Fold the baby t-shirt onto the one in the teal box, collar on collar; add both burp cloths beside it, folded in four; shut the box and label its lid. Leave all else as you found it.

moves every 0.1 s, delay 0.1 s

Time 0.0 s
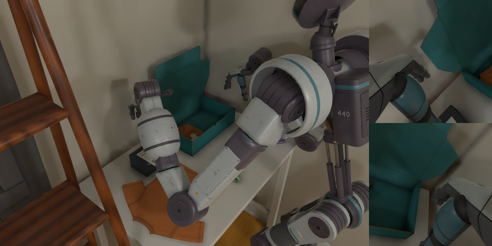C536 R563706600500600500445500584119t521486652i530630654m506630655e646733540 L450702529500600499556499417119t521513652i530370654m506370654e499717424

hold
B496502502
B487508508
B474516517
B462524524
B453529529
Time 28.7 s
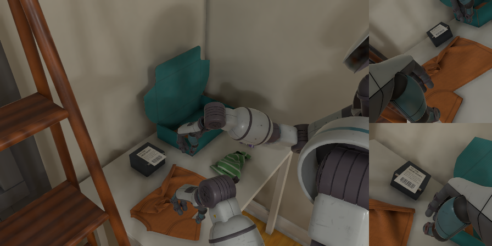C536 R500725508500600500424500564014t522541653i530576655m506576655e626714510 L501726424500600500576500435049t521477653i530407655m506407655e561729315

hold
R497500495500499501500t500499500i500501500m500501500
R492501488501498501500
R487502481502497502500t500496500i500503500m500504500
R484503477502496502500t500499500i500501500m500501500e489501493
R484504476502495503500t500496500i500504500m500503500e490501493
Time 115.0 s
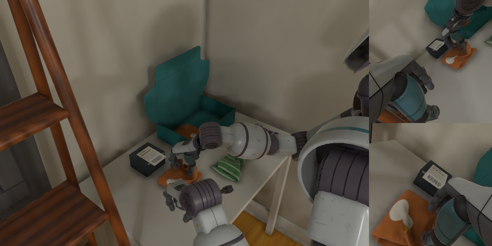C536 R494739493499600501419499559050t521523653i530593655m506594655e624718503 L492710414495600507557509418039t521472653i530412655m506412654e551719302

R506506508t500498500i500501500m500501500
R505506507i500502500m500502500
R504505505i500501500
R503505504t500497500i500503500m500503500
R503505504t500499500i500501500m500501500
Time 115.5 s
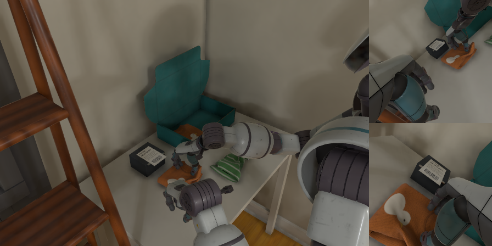C536 R497742497498600501419498559054t521521653i530595655m506596655e628718505 L492710414495600507557509418039t521472653i530412655m506412654e551719302

R504504504t500496500i500504500m500504500
R504502503t500499500i500501500m500501500
R504501503t500495500i500504500m500504500
R503501503t500497500i500501500m500501500
R503501503t500493500i500504500m500504500
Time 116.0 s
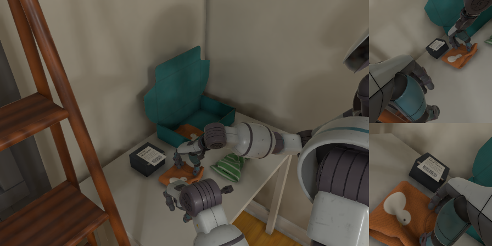C536 R499744499498600501419498559063t521516653i530599655m506600655e631718506 L492710414495600507557509418039t521472653i530412655m506412654e551719302

R503501503t500496500i500501500m500501500
R503501502t500493500i500505500m500504500
R502500502t500496500i500503500m500501500
R502500502t500494500i500505500m500504500
Rt500491500i500507500m500507500
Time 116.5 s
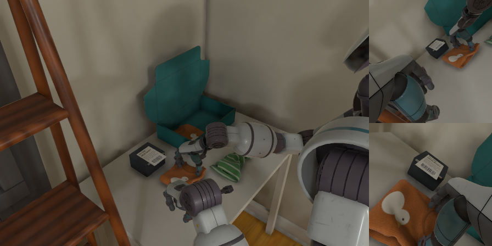C536 R500744500498600501419498559074t522509653i530604655m506604655e633718507 L492710414495600507557509418039t521472653i530412655m506412654e551719302

Rt500491500
Rt500494499
hold
R500500500t500499500i499500500m500499500
Rt500507501i500496500m500497500
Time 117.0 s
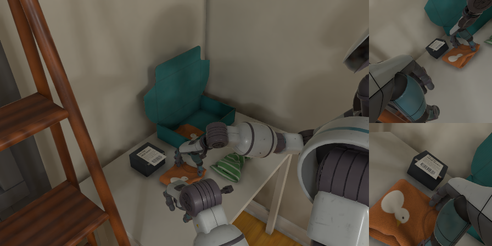C536 R501744500498600501419498559088t521501653i530609655m506610655e633718507 L492710414495600507557509418039t521472653i530412655m506412654e551719302

Rt500512501i500493500m500496499
Rt500512501
Rt500507500i500496500m500497500
Ri500497500m500496501
hold
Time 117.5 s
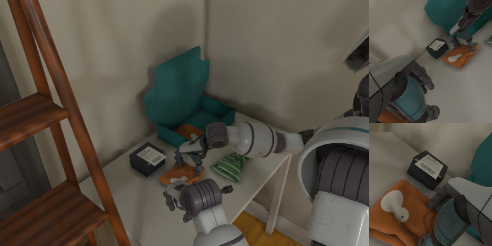C536 R501744500498600501419498559070t522513654i530602655m506605654e633718507 L492710414495600507557509418039t521472653i530412655m506412654e551719302

Ri500498500m500497500
Ri500498500m500497500
hold
Rm500498500
Ri500499500
hold
Ri500499500m500499500
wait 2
R500497500
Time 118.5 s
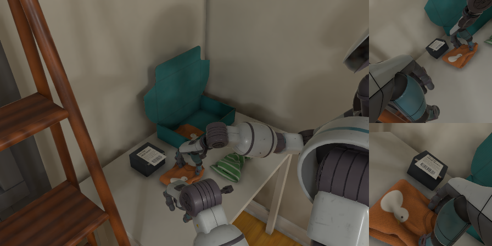C536 R501744500498600501419498559065t522514654i530599655m506599655e633718507 L492710414495600507557509418039t521472653i530412655m506412654e551719302

R500492500
R500488500t500498500i500502500m500502500
R501486499t500501500i500501500
R501486498t500497500i500506500m500506500
R500487498t500500499i500502500m500503500
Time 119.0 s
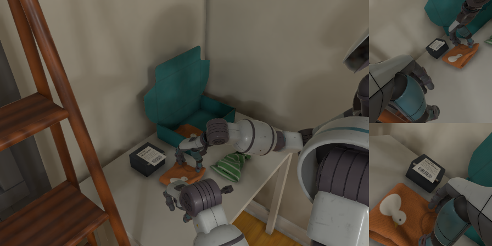C536 R501738500498600501419498559068t522513654i530601655m506601655e632717508 L492710414495600507557509418039t521472653i530412655m506412654e551719302

R500489497501501500500t500497500i500505500m500505500
R499490495501502501500t500499500i500501500m500501500
R498490493t500496500i500504500m500504500e495499500
R498491492501501501500t500499500i500501500m500501500e494498500
R497492491501501501500t500496500i500504500m500504500
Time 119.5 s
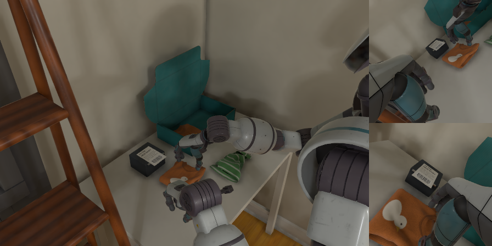C536 R500732497497600502420496561076t521510653i530606655m506607655e629717507 L492710414495600507557509418039t521472653i530412655m506412654e551719302

R497495490t500499500i500501500m500501500
R497496491500501501500t500496500i500504500m500504500
R497498492t500493500i500507500m500507500
Rt500490500i500510500m500510500
R499500499t500489500i500510500m500510500
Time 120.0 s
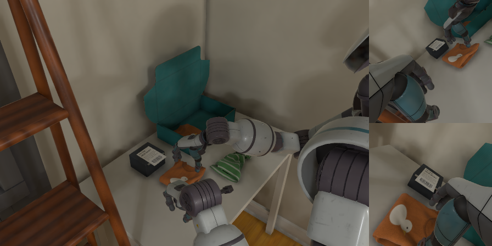C536 R498731493496600502421495562093t521502653i530615655m506615655e626717505 L492710414495600507557508418039t521472653i530412655m506412654e551719302

Rt500490500i500509500m500509500
hold
Rt500499500i500501500m500502500
R500502501t500499500i500501500m500502500
R499505501500500499500t500498500i500502500m500503500
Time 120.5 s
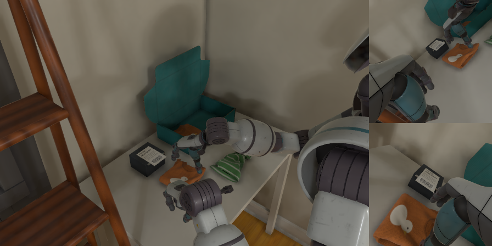C536 R498731493496600502421495562110t521493653i530623655m506623655e626717505 L492710414495600507557509418039t521472653i530412655m506412654e551719302

R498508502t500497500i500503500m500503500
R498510503499499499500
R498512503499499499500t500497499i500502499m500503499
R498512503499499499500m500502500
R498512501i500504499m500502500
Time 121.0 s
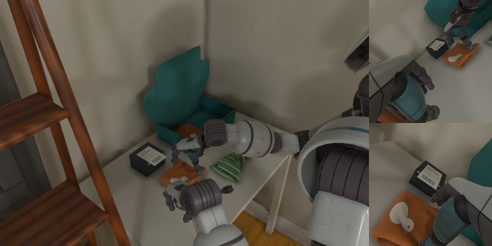C536 R498736494498600501421497561118t521488652i530624655m506628654e627718505 L492710414495600507557509418039t521472653i530412655m506412654e551719302

R499513501500500499500
R499513500
R499512501
R499512501
R500512500e504501501
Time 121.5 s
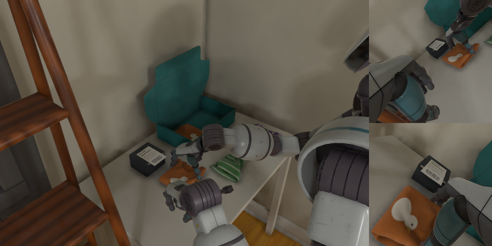C536 R497742495499600501420498561119t521487652i530627654m506629655e628719503 L492710414495600507557509418039t521472653i530412655m506412654e551719302

R500510499
R500508500
hold
R500502500
hold
